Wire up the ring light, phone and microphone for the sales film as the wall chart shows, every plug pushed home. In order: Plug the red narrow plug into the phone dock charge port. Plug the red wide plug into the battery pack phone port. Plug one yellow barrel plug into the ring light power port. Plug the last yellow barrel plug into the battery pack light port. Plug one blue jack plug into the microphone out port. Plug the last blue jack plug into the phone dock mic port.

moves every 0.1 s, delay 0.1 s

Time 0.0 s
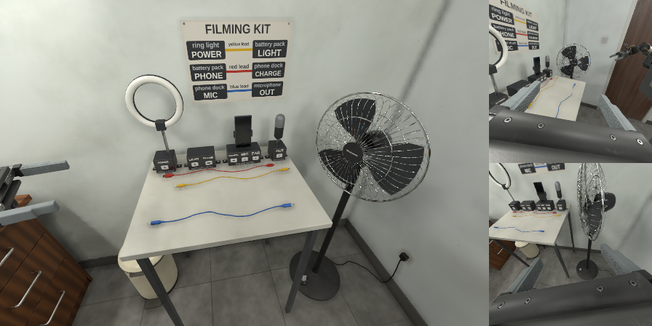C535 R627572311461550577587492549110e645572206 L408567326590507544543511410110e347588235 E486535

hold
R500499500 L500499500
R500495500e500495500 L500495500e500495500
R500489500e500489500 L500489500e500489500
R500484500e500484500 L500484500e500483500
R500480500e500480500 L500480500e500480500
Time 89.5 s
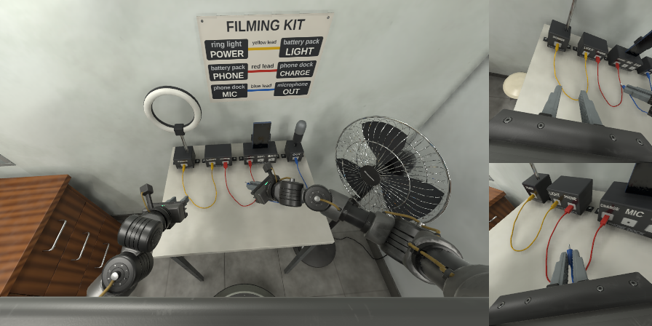C552 R507673358449564558575501566010e598627284 L445654330511566575599485499034e398639228 E500552

R522501531500528499500
R520505529500528499500
R515508528501526500500
R511510527501523499500
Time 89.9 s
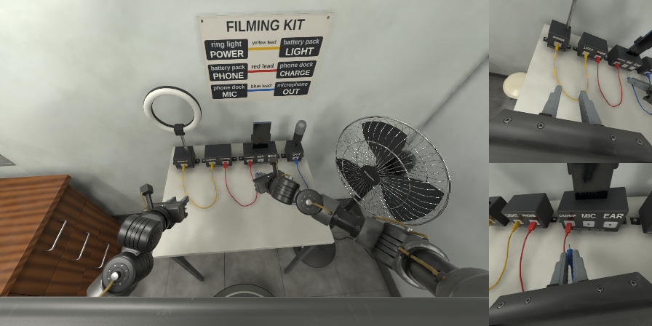C552 R516674370474564572594501533010e590630284 L445654330511566575599485499034e398639228 E500552

R507510527501519499500
R504509523500513499500
R501505519500507500500
R500501512500503500500
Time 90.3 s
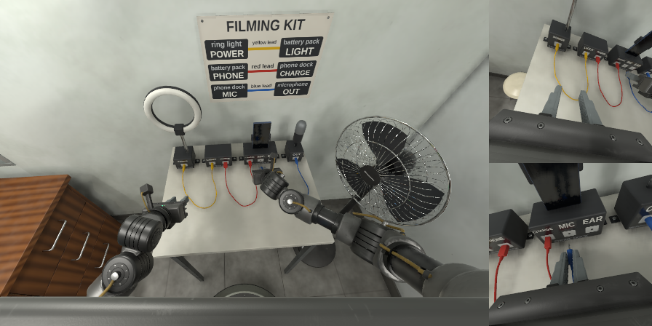C552 R519678381492564576600500510010e580630288 L446654329511566575599485499034e399639228 E500552

R499500506
hold
R499499501
hold
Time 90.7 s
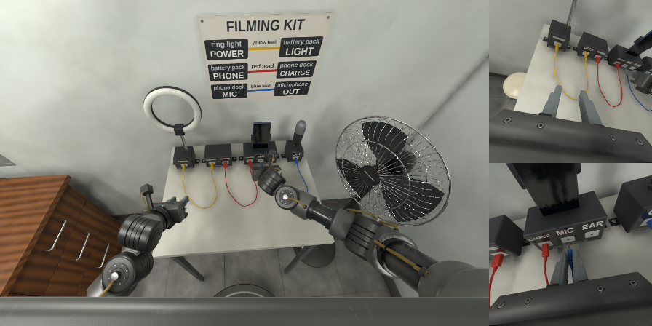C552 R518678382493564577600500509010e579630289 L445654330511566575599485499034e398639228 E500552

hold
hold
hold
R500500501
R500500503
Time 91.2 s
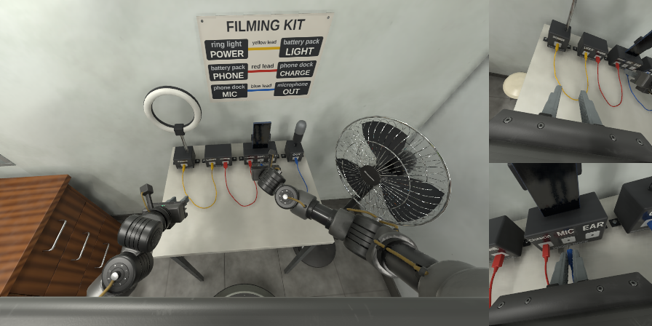C552 R518678383493564577600500509010e579630289 L445654330511566575599485499034e398639228 E500552

R500500504
R500501504
R500500504
R499500504
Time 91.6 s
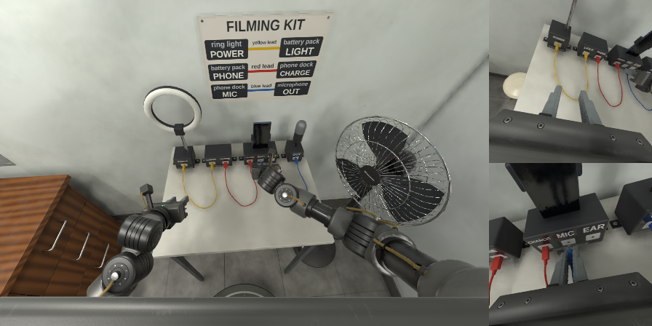C552 R518678384493564577600500509010e578629290 L445654330511566575599485499034e398639228 E500552

R499500505
R500500505
R500500505
R499500506
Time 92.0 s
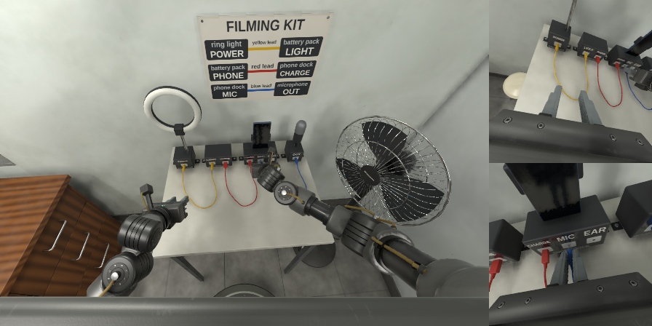C552 R518678386493564577600500509010e577629291 L445654330511566575599485499034e398639228 E500552

R499500507
R499500508
R499500508
R499500508
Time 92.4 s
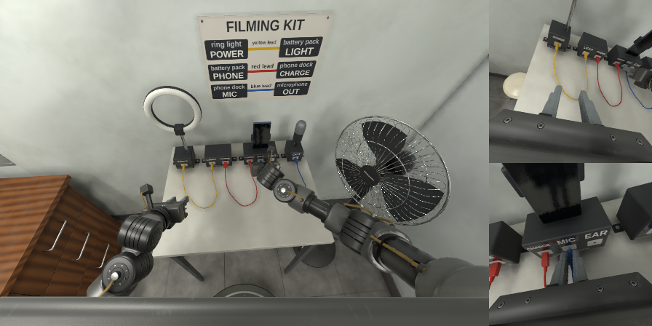C552 R518678388493564576600500509010e576628293 L445654330511566575599485499034e398639229 E500552

R498500510
R498500511
R498500511 L499501502
R499500507
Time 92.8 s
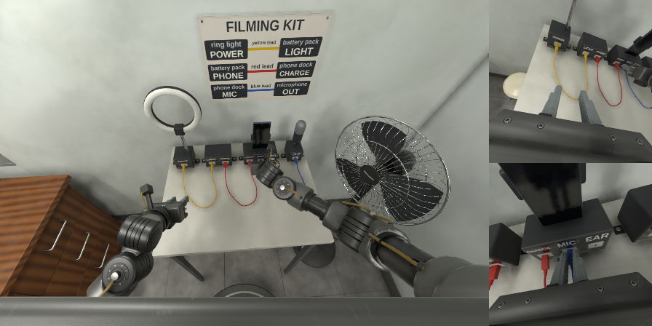C552 R518678389494565576600500508010e574628294 L445654330511566575599485499034e398639229 E500552

R499500502
hold
R499500502
R499500502
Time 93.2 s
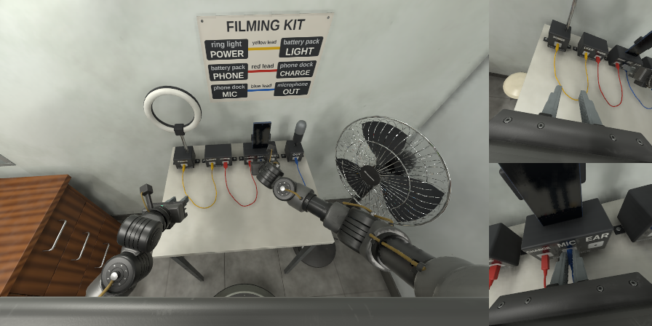C552 R518678389494564576600500508010e575628293 L445654330511566575599485499034e398639228 E500552

R499500502500500500500 L500500500
hold
R499500501
R499499499501499500500
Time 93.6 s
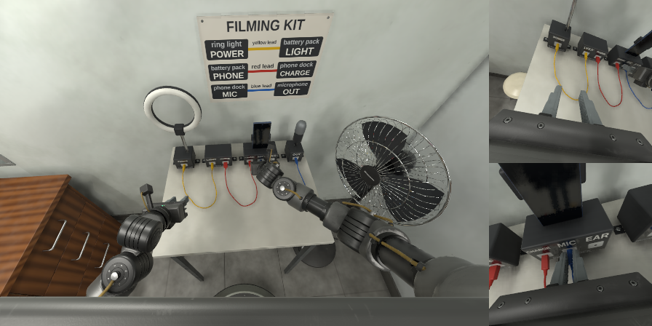C552 R518678389494564576600500508010e575628293 L445654330511566575599485499034e398639228 E500552

R499499497
hold
hold
hold
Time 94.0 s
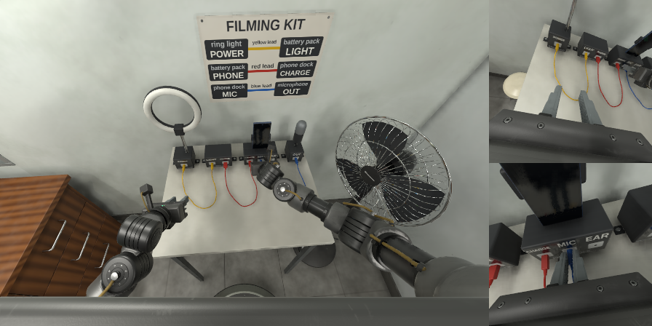C552 R518678388494564577600500509010e576628292 L445654329511566574599485499034e398639228 E500552

R500499499500500500500
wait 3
R500500500
hold
hold
